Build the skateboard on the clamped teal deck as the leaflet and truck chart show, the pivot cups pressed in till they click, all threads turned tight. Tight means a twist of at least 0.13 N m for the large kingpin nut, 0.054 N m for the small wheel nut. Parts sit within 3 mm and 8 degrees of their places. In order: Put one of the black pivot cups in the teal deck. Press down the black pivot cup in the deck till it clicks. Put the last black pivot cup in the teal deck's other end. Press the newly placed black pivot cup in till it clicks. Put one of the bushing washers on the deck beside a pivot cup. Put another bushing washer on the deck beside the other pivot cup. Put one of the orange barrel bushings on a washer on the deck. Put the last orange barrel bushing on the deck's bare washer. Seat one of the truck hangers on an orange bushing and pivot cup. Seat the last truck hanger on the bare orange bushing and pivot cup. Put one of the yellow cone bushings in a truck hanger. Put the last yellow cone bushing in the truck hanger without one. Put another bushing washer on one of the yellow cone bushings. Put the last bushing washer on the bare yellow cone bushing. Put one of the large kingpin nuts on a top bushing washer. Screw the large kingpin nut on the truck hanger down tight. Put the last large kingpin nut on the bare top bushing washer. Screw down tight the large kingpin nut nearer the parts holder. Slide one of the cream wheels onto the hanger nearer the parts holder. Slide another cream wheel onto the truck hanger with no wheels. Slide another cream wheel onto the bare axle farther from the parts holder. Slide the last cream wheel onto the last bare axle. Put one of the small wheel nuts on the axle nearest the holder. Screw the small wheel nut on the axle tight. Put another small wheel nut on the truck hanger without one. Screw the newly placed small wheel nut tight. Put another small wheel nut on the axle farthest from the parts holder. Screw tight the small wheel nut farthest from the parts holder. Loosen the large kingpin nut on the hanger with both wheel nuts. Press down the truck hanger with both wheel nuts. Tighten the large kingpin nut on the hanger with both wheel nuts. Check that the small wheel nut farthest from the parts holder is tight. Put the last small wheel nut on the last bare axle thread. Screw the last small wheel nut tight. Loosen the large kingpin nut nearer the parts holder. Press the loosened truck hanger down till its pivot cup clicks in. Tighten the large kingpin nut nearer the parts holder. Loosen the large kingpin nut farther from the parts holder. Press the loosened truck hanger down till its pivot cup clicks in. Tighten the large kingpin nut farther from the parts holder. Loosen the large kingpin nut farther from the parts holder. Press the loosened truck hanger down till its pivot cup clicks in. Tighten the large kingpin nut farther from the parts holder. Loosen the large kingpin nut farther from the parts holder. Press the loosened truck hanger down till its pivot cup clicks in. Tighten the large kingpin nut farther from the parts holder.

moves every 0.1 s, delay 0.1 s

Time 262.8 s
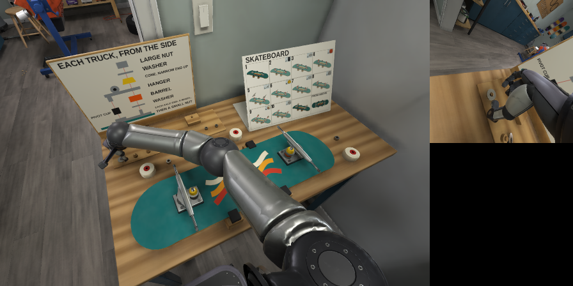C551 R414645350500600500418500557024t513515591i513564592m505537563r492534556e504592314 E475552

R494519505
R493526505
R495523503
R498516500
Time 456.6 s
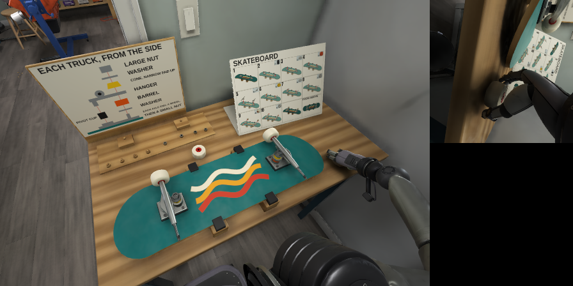C551 R620653353540571558418500557068t513499604i520579605m505580605r492534555e600597250 E475552

Rt500506500i500495500m500495500
hold
Ri500495500m500495500
Rt500505500i500495500m500495500
Rt500505500i500495500m500495500
Rt500505500i500495500m500495500
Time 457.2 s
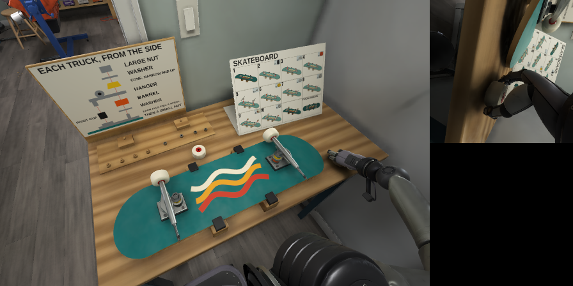C551 R620653353540571558418500557056t513505604i520573605m505574605r492534555e600597250 E475552

Rt500505500i500495500m500495500
Rt500501500i500499500m500499500
Rt500506500i500498500m500498500r500500499
Rt500513499i500495500m500496499r500500497
Rt500516499i500493500m500494499
hold
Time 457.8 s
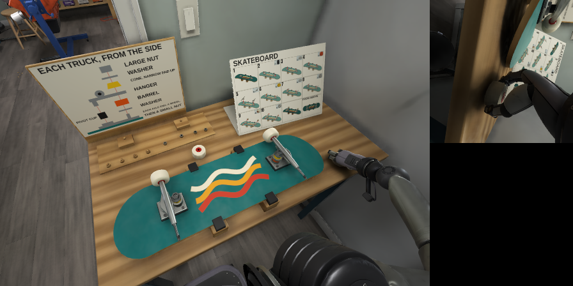C551 R620653353540571558418500557050t513508604i520570605m505570605r492534554e600597250 E475552

R499495500t501515498i499491499m500492498r500500498
R499489500m500492499r500500498
R499478500r500500498
R498467500r500500498
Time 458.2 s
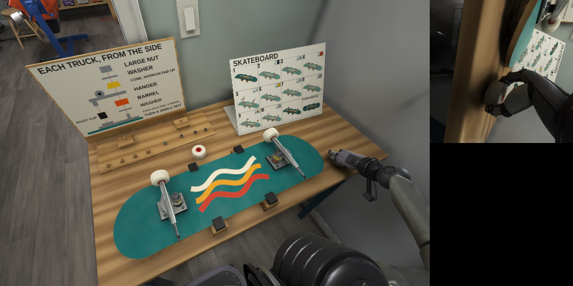C551 R620652353540571558418500557048t513509604i520570605m505570605r492534551e601596249 E475552

R498456500
R498450500r500500498e505478492
R499447500
R499447500
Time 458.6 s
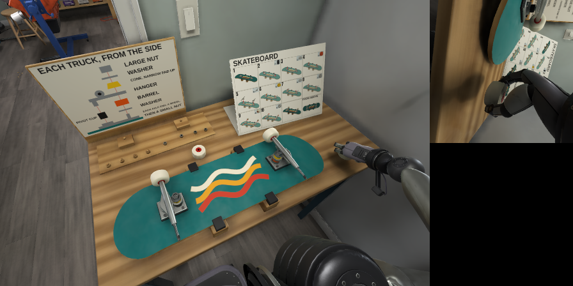C551 R620639353540571558418500557048t513509604i520569605m505569605r492534549e603589247 E475552

R499446500r500501499
R499446500
R498455500
R499472500
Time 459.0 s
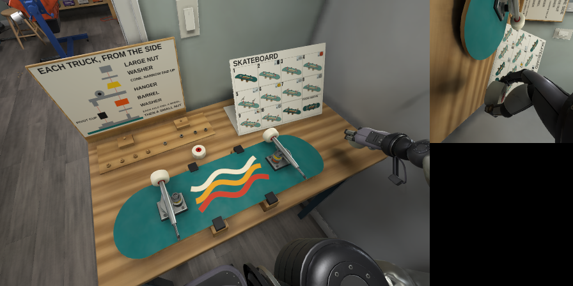C551 R620622353540571558418500557048t513509604i520569605m505569605r492535548e604582245 E475552

Rr500501499
hold
hold
hold
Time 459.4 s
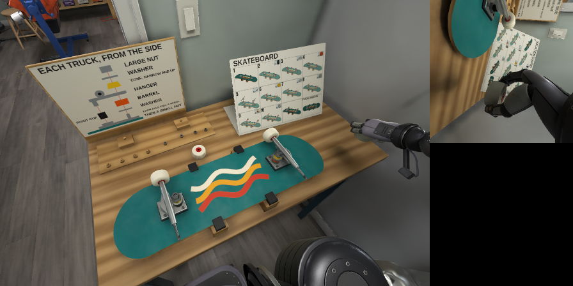C551 R620615353540571558418500557048t513509604i520569605m505569605r492536547e604579245 E475552

R498499500
B500506500
B500517500
B500529500
B500541500
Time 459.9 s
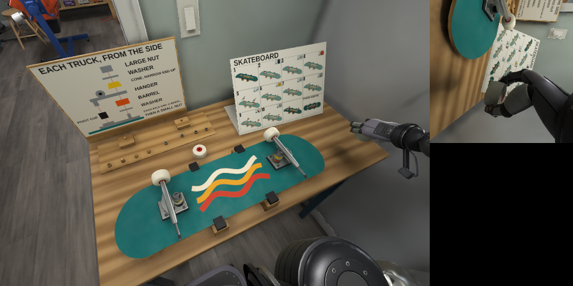C551 R619616353540571558418500557048t513509604i520569605m505569605r492536547e602579244 E475552

B500551500
B500558500
B500563500
B500567500
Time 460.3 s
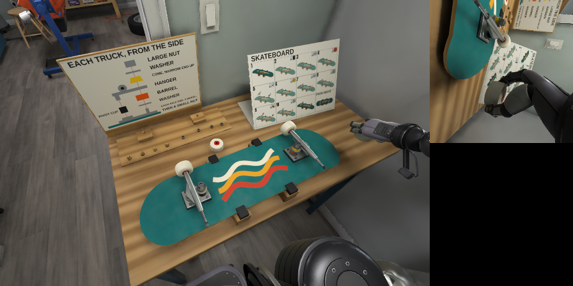C551 R619615353540571558418500557048t513509604i520569605m505569605r492536547e604579244 E475552

B500568500
B499566500
B499562500
B500556500
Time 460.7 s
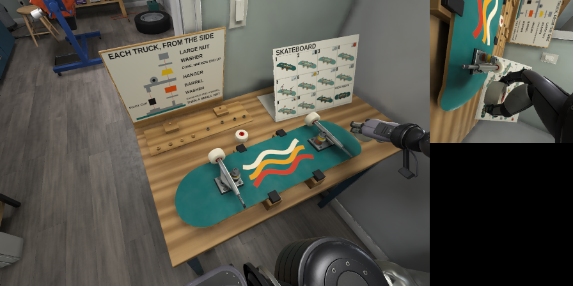C551 R620615353540571558418500557048t513509604i520569605m505569605r492536547e605579245 E475552

B500548500
B500538500
B500527500
B500515500
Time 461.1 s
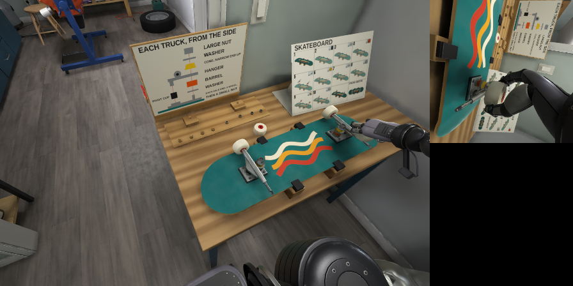C551 R620615353540571558418500557048t513509604i520569605m505569605r492536547e605580245 E475552

hold
hold
hold
hold
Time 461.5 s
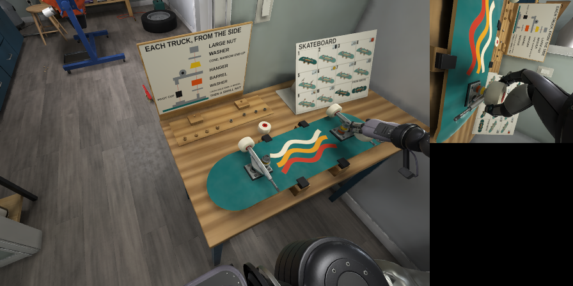C551 R620615353540571558418500557048t513509604i520569605m505569605r492536547e604580245 E475552

hold
hold
hold
hold
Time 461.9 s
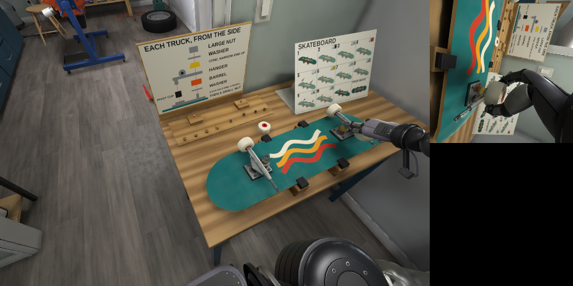C551 R620615353540571558418500557048t513509604i520569605m505569605r492536547e604579245 E475552

R503499499501508510500
R507499498502517519500
R511499497503524527500
R512500497503526530500
